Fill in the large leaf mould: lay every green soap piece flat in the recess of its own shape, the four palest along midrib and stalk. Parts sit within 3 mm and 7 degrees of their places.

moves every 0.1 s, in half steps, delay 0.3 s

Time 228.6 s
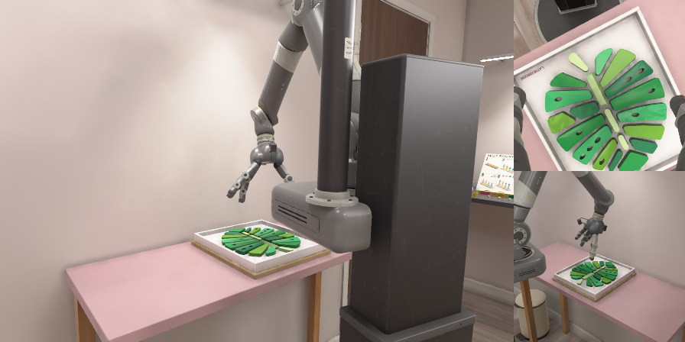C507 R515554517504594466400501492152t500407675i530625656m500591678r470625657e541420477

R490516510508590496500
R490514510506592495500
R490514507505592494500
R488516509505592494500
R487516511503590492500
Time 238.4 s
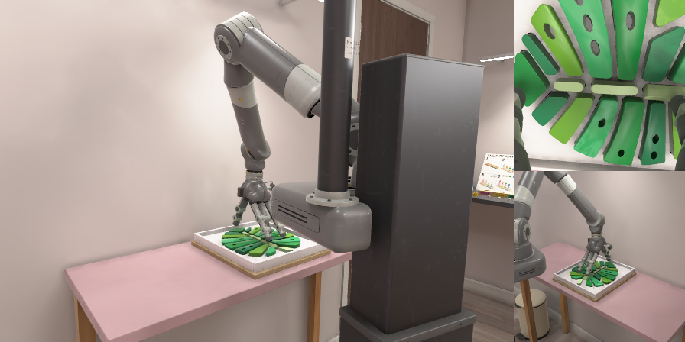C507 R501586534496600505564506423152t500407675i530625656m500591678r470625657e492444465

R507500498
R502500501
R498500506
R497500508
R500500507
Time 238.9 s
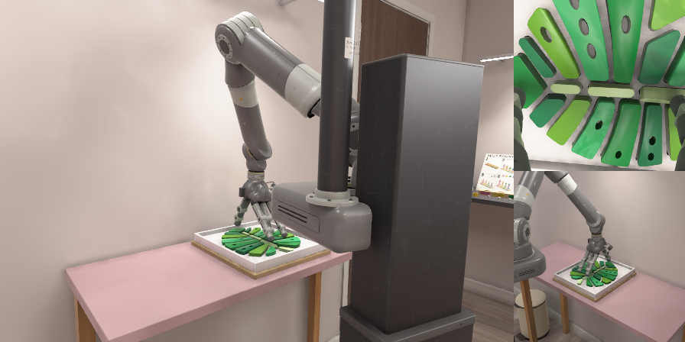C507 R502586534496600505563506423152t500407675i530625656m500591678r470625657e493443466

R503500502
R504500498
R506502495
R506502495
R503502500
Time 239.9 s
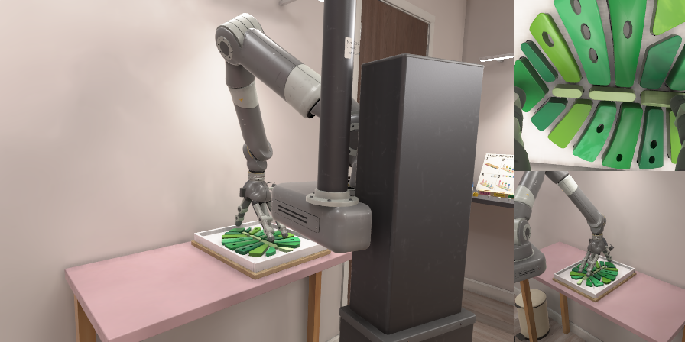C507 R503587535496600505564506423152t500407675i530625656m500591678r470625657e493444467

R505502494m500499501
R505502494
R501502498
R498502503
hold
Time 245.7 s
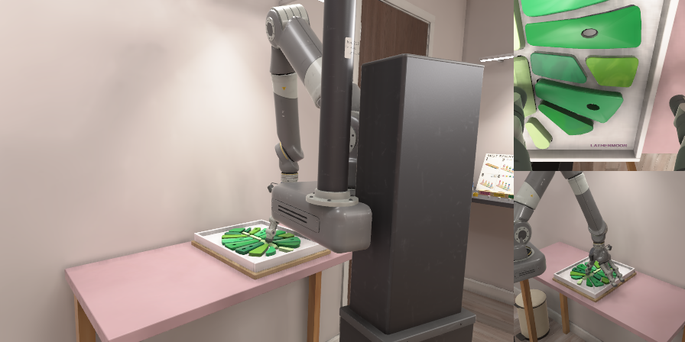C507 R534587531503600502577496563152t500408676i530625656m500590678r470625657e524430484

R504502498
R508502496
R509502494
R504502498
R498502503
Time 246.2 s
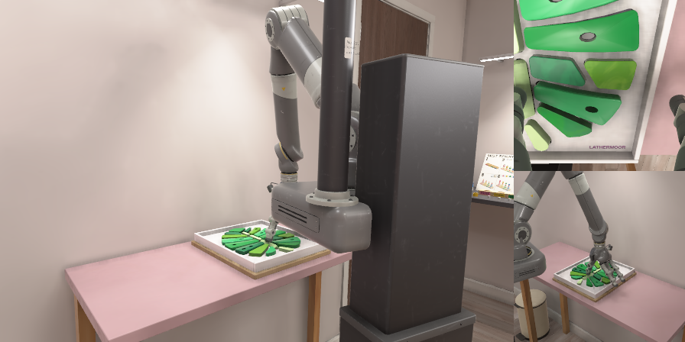C507 R534587532503600502577496563152t500407676i530625656m500590678r470625657e524431485

R495502504
Rt500501501
hold
hold
R499496502
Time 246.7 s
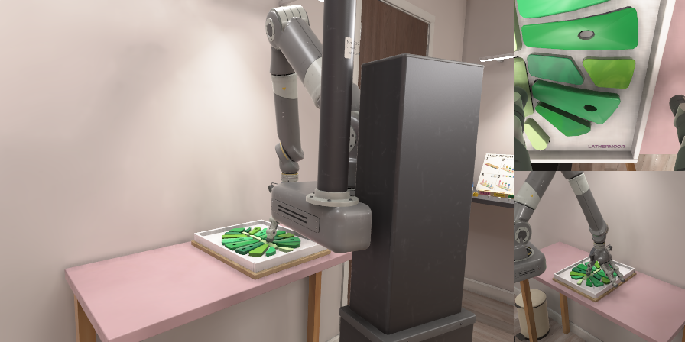C507 R534587532503600502577496564152t500408676i530625656m500590678r470625657e524431485

R499492502
R494492498t500499500
R489494495t500499499
R486496492t500499499
R486502492
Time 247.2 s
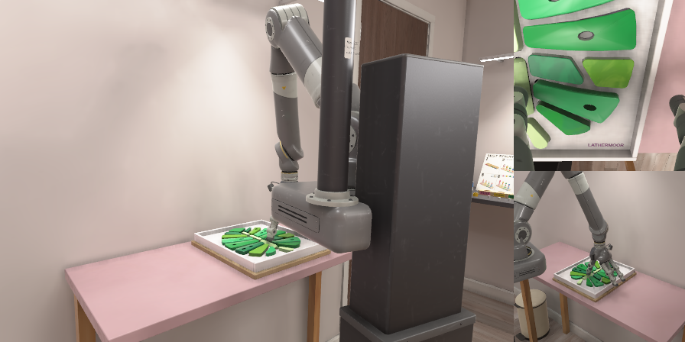C507 R534586532503600503577496564152t500409677i530625656m500590678r470625657e524430484

R490506493
R495508496
R500506500
R503504502
R503504502
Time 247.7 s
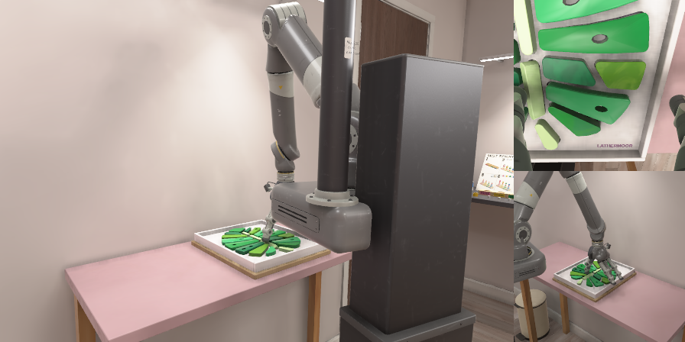C507 R531586530504600503577495563152t500407676i530625656m500590678r470625657e522430482

R505502504
R505502504
R506502502
R507500500
R506500499
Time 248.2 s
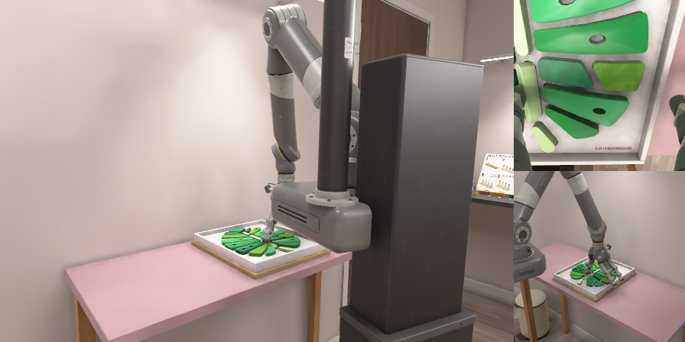C507 R531587531504600503577495563152t500407676i530625656m500590678r470625657e522431483

R500500503
R496500505t500501501
R499500502
R505502496t500502501
R508502493
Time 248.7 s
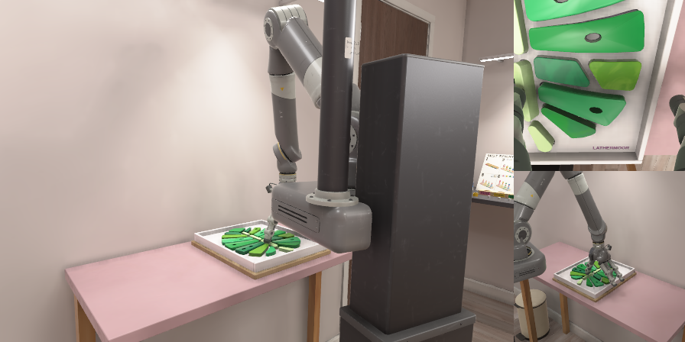C507 R532588531503600503577496563152t500406675i530625656m500590678r470625657e523431484

R508500493
R503500500
R496500505
R494500508
R495502506
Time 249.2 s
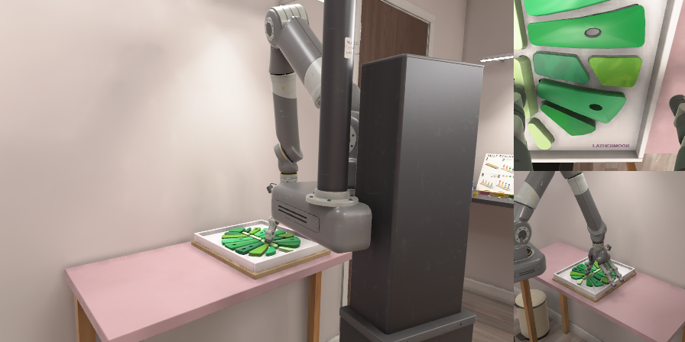C507 R533588530503600503577496563152t500407676i530625656m500590678r470625657e523430484

R500502500t500501500
R504500495
R506500492
R508500493
R503500500
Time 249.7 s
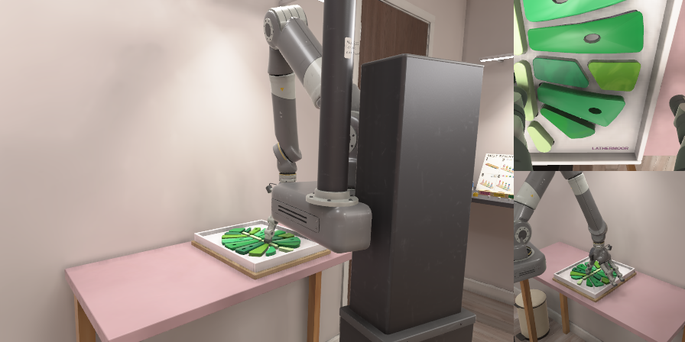C507 R533588531503600503577496563152t500408676i530625656m500590678r470625657e523431484

R496500505
Rt500499500
hold
hold
R499500502
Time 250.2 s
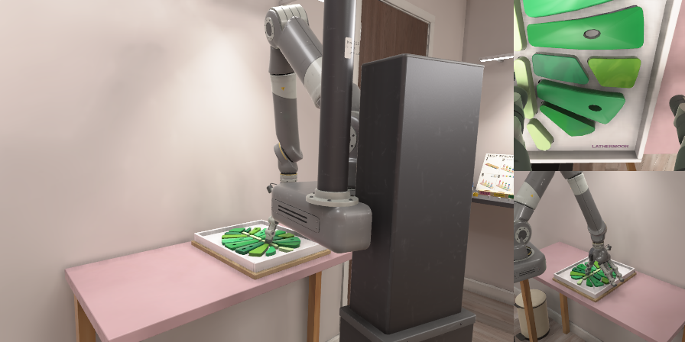C507 R533588531503600503577496563152t500408676i530625656m500590678r470625657e523431484

hold
R500498500
R503496500
R502494501
R500492500
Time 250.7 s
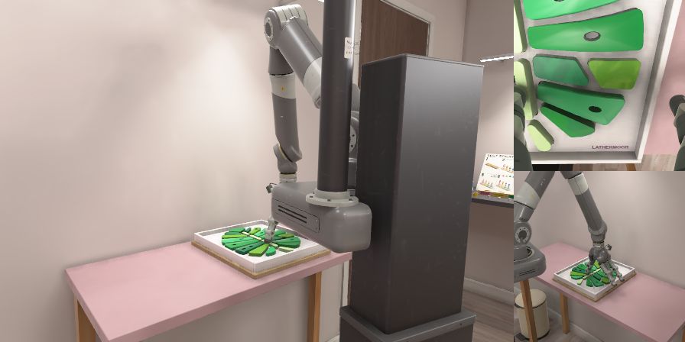C507 R533587531504600503577496563152t500407676i530625656m500590678r470625657e523431484

R497488498
R494484495
R492482494
R493484492
R495490496
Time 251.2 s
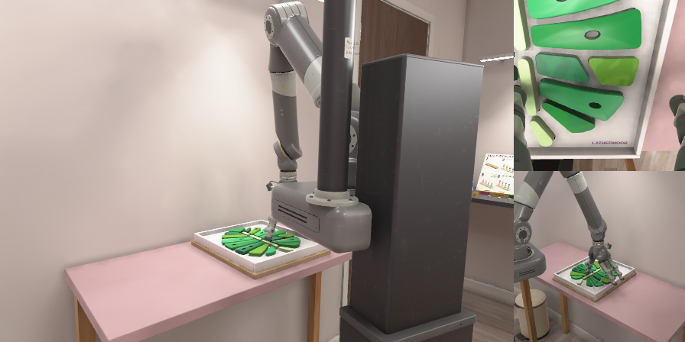C507 R533586531504600503577495563152t500407676i530625656m500590678r470625657e523429482

hold
hold
R497498500
R488484503503500502500
R474468508507500508500
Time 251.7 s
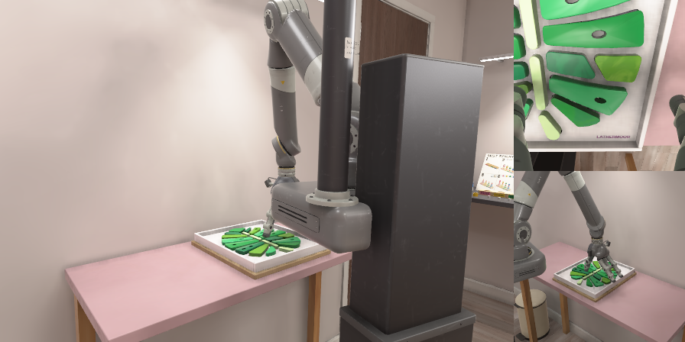C507 R531582530504600503577495563152t500407676i530625656m500590678r470625657e523427479

R454450516511500513500
R431436524515500516500
R414426529520500520500
R410422531522498524500
R415422532521498523500
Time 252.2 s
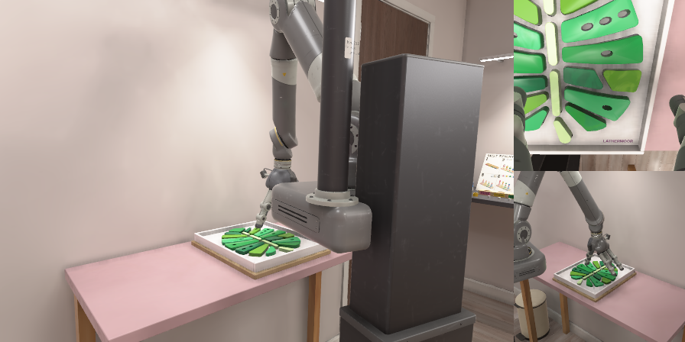C507 R525576532498600508577496563152t500407676i530625656m500590678r470625657e526423473

R424430529519500519500
R441450519514500515500
R465470511510498510500
R485486507
hold
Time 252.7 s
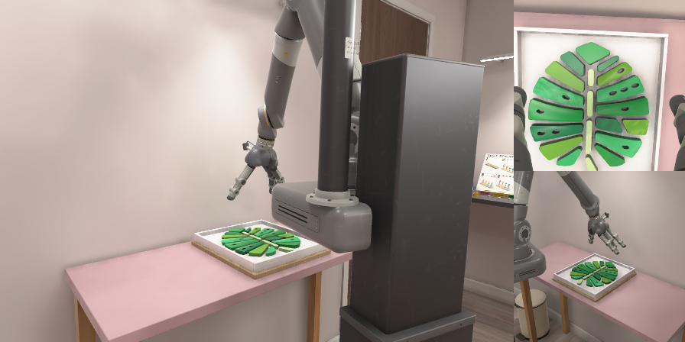C507 R502555540480594526578499563152t500407676i530625656m500590678r470625657e535415460

hold
hold
hold
hold
hold
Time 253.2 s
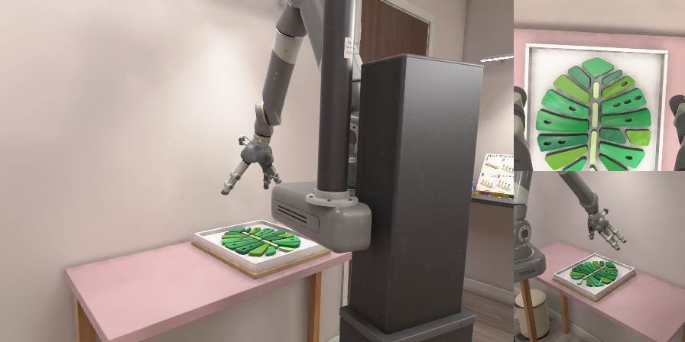C507 R497551542476592530577499564152t500407676i530625656m500590678r470625657e537414459

hold
hold
hold
hold
hold
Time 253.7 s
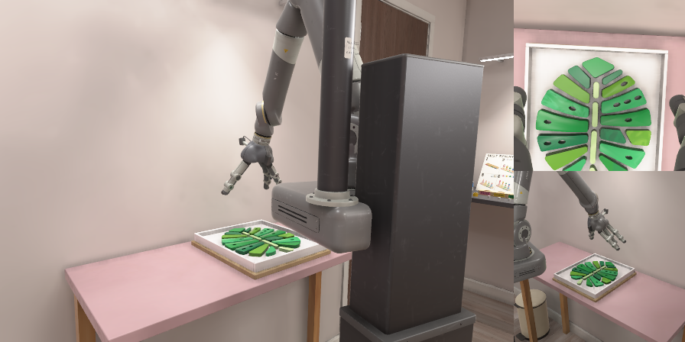C507 R497551542476592530577500564152t500407676i530625656m500590678r470625657e537414459

hold
hold
hold
hold
hold
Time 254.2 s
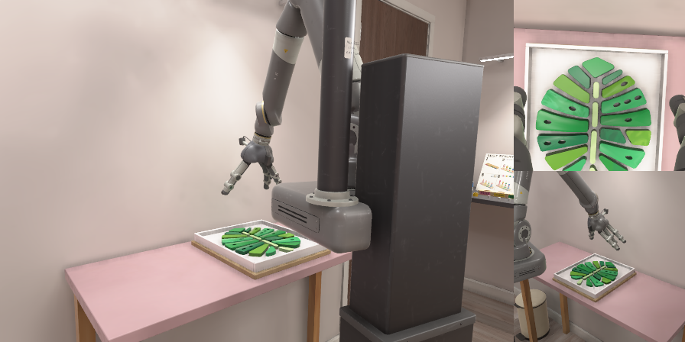C507 R497551542476592530577500564152t500407676i530625656m500590678r470625657e537414459

done
